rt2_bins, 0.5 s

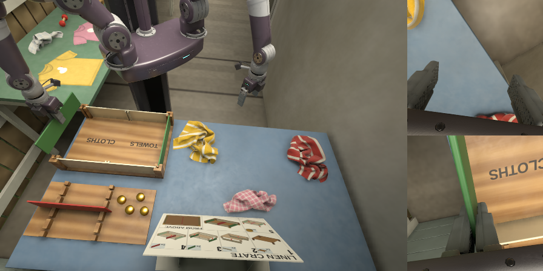R 17 -510 978, 0 1 -100, 74 68 0, 10. L 453 195 1023, 0 0 -100, 0 100 0, 94. Base. Camera 767 -408 1644, -38 40 -83, 66 75 6

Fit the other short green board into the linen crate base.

0 123 131 117 128 127 135 255 128 128 128 128 128 128 0 128 128 128
